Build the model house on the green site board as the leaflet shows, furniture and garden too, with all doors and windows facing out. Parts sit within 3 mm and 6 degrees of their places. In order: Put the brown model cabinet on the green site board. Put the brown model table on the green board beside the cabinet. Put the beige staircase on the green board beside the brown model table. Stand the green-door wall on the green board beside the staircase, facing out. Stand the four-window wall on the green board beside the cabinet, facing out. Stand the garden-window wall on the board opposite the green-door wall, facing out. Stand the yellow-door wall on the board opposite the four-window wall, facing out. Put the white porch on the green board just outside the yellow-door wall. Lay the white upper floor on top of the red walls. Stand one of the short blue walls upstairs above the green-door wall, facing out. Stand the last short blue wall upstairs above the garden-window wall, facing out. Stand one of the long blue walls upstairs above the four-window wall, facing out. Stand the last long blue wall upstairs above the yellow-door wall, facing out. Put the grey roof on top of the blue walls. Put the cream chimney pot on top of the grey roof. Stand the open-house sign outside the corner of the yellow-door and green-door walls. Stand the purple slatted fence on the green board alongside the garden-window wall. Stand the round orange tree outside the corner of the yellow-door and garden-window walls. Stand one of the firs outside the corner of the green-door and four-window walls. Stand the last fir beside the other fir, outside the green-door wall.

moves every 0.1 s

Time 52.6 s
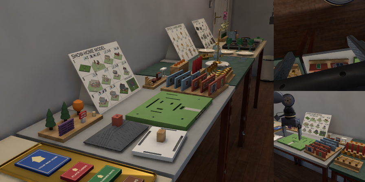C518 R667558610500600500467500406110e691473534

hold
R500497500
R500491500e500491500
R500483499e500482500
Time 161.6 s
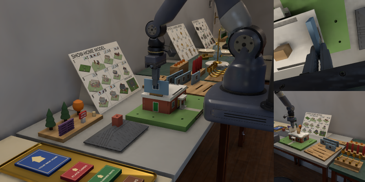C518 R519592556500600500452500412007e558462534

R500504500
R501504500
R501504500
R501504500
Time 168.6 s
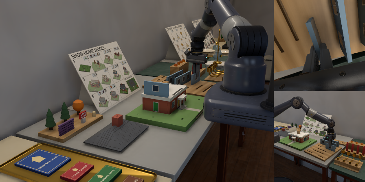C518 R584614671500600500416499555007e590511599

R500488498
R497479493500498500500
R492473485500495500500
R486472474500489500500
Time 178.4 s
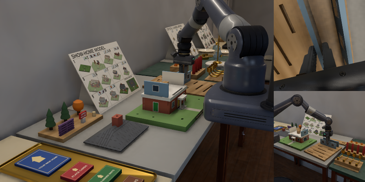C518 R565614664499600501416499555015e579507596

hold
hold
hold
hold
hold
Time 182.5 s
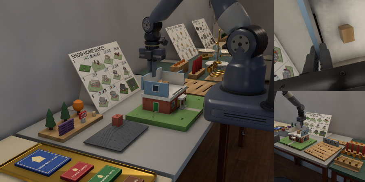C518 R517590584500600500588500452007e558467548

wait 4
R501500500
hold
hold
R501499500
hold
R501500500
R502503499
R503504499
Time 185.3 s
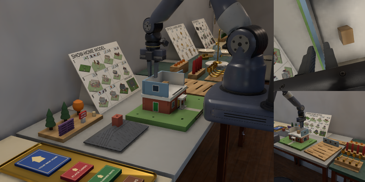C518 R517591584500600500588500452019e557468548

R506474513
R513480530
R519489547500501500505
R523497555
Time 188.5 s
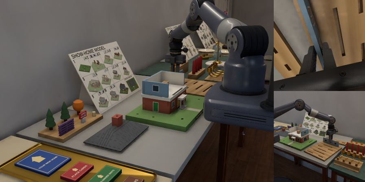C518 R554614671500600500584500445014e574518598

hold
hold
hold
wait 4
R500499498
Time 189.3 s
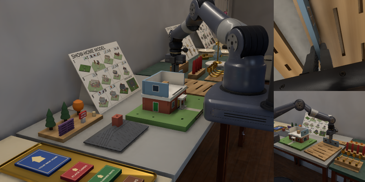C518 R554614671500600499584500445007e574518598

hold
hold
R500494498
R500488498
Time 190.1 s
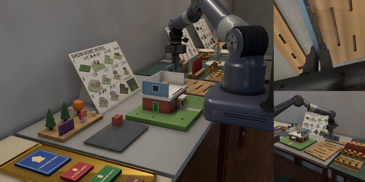C518 R554597671500600500584500445007e574509595

R501442494
R500446485
R499455469
R499467453500499500500
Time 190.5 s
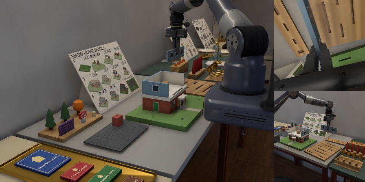C518 R554577664500600500584500445007e576492587

R498478443
R498487440499499500500
R498492439499498500500
R498494439
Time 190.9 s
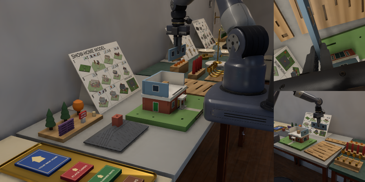C518 R552571635500600500585500448007e577472569

R498494438500499500500
R498495439499498500500
R498495438
R498494438500499500500
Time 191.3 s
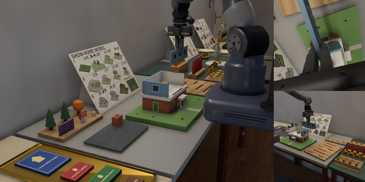C518 R551569609500600500586500449007e580461550

R498494438500499500500
R498495439499498500500
R497499440
R496505442499499500500
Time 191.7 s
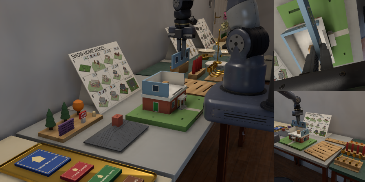C518 R549568582500600500587500451007e584454532

R495516450
R494527462500499500500
R493539480
R493544494
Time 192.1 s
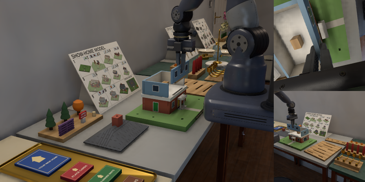C518 R546582568500600500588500452007e581454530

R494536501
R496522502
R499509501
R500502500
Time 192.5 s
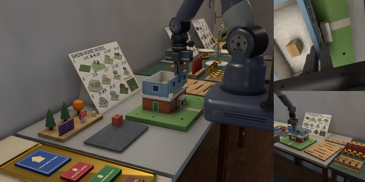C518 R545590569500600500588500452007e573458539

hold
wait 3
R501500501
hold
hold
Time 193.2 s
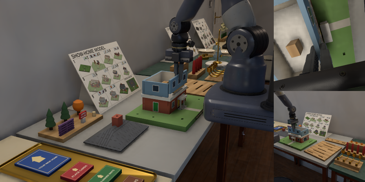C518 R545590569500600500588500452007e573458539

hold
R500501500
R499503501499499500500
R499504501
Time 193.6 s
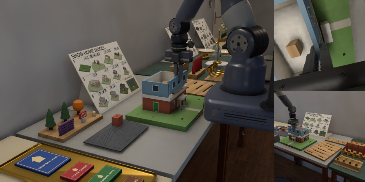C518 R544591569500600499588499453007e572459540

R500505501
R500504501
R500504500
R500504500
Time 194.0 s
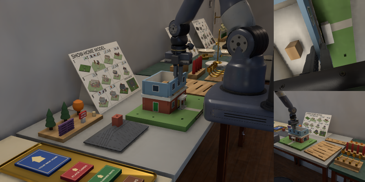C518 R544594570500600499588500452007e570460542

R500505500
R500504500
R501502500
hold
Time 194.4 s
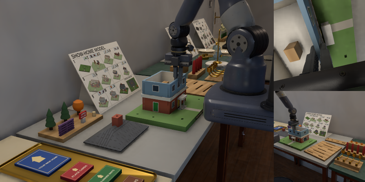C518 R544595570500600499588500452007e569460543

hold
R500501500500500500515
R500501500500500500512
hold
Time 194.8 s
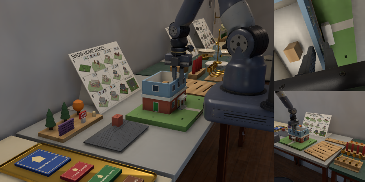C518 R544595570500600499588500452019e569461543

hold
R501499500
R501493500
R500485499
R497477497
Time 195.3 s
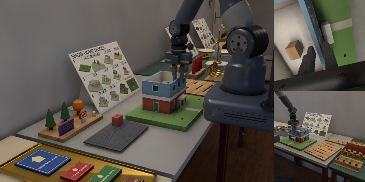C518 R544592570500600499588500452019e571459541

R493473493500500500505
R482478482
R469487470500500500514
R460494461
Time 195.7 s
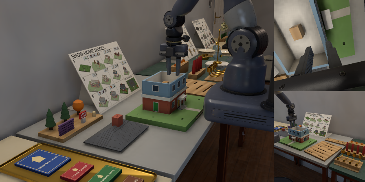C518 R536583562500600500588500452033e574456531

R458500458499500500508
R457504457
R456505456499499501500
R456506456
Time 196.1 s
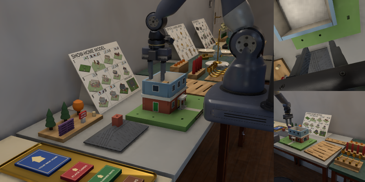C518 R519584546501600500588499453041e564458526

R456506456
R456506457
R456506457
R457511457
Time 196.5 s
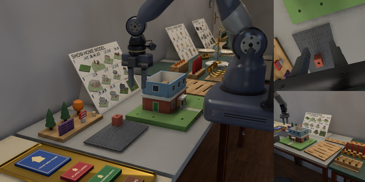C518 R500586527500600500588499453041e551463519

R459517458
R465527465499499501500
R474536474
R485534485
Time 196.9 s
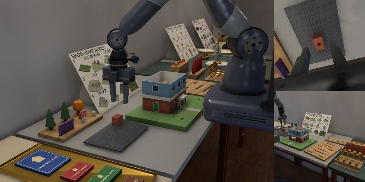C518 R482597510500600499589499454041e536474512

R494525494
R500513500
R501504501500500500500
R501500501
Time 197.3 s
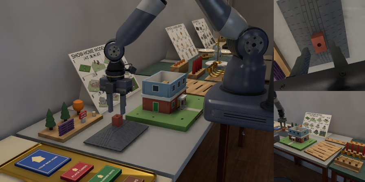C518 R480604508500600499589499454041e531479511

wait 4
R501499501
hold
hold
R502506500
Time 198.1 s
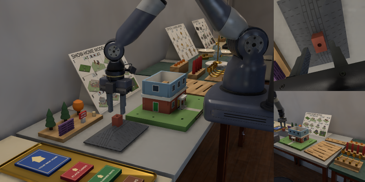C518 R480604508500600499589499454041e531479511

R502513500
R501518500
R501518501500500500492
R501515501
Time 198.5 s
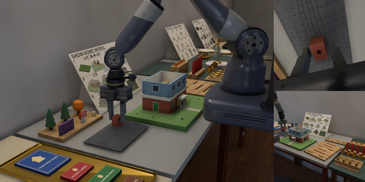C518 R480611508501600499589499454039e527483510

R501510501
hold
hold
R501499500500500501467
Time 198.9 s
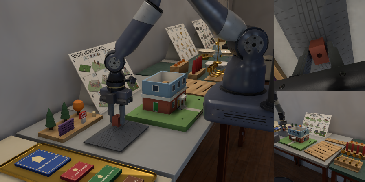C518 R480614508500600499589499454029e526485510

hold
hold
hold
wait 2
R501491500500500500500
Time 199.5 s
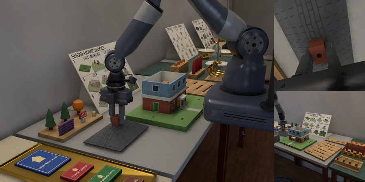C518 R480614508500600499589500454026e526485510

R501480501
R501462501
R501447501
R501439501
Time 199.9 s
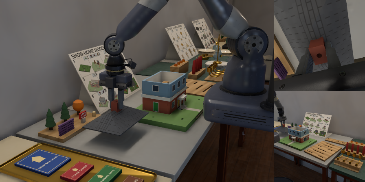C518 R480596508500600499589500454026e534476511

R503439504
R510444514
R518452526
R527465538
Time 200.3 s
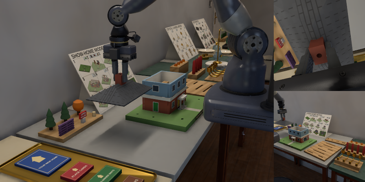C518 R486574516500600499589500454026e550464514

R534476546500501500500
R537485549
R537490550
R537493552
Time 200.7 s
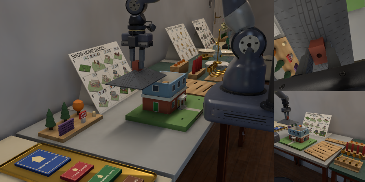C518 R502568537499600499589500453026e565457521

R537493552
R538493552
R538493552501501500500
R538495552
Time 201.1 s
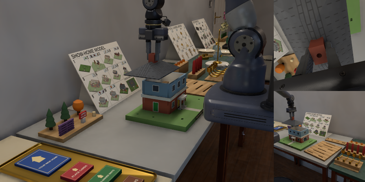C518 R518565559499600499588500453026e575454525

R537499550
R532506544
R524513534
R514518520
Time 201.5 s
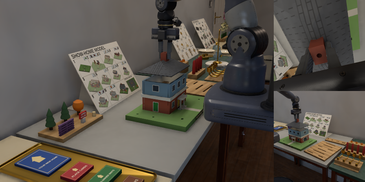C518 R531569576499600499588500453026e578455531

R505518508
R501511502
hold
hold
hold
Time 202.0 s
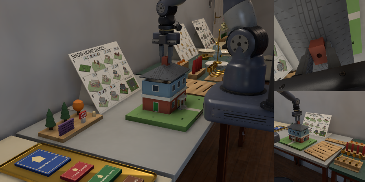C518 R531573577499600499588500453026e575456534

hold
hold
R500499499
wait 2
R500499500
hold
R500500500
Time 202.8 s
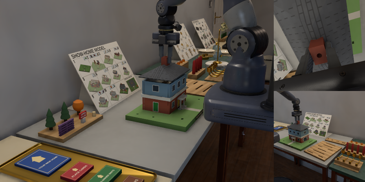C518 R531573577499600499588500453026e575456534

R501502500
R501504500
R501504500
R500504500
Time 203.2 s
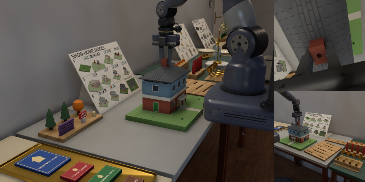C518 R531575577499600499588500453026e574457535

R500504500
R501504500
R501503500
hold
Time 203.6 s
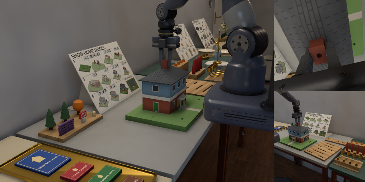C518 R531577577499600499588500453026e573457536

hold
R500500499500501500515
R500500500500501500511
R501500500500500500500
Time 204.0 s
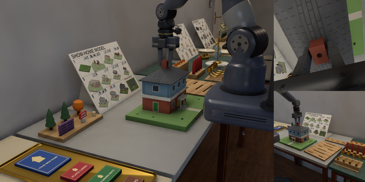C518 R531577577500600499588500452037e573457536

R501500500
R501499500
R500492500
R500483500
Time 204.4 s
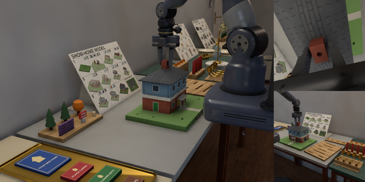C518 R531576577500600499588500452037e573457536

R497477499
R492476497
R477487491
R462503485500500500497
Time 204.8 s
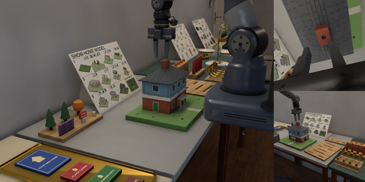C518 R524567574500600500588500452037e575455532

R451517482500500500507
R448523481500500500505
R446527479
R446529479
